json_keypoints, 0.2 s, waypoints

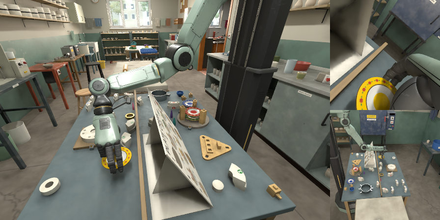R 587 185 76, 0 2 -100, 0 100 2, 104, tips 19 -6 149, 31 117 150, 8 117 150, -14 51 68. Base. Camera 531 633 501, -26 -84 -48, -95 30 -1
{"arm": {"points": [586.8, 182.6, 196.5, 587.6, 123.0, 75.3, 587.0, 246.8, 77.7], "thumb": [19.3, -5.8, 149.0], "index": [30.9, 117.2, 150.1], "middle": [7.9, 117.0, 150.0], "ring": [-13.6, 51.2, 67.8]}, "base": [0.0, 0.0, 0.000]}

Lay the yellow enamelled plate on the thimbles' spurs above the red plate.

{"arm": {"points": [584.7, 144.5, 223.2, 581.5, 91.9, 102.4, 587.2, 200.6, 104.0], "thumb": [19.8, 17.1, 151.4], "index": [29.8, 106.7, 151.4], "middle": [7.5, 105.4, 149.4], "ring": [-13.6, 51.5, 67.1]}}
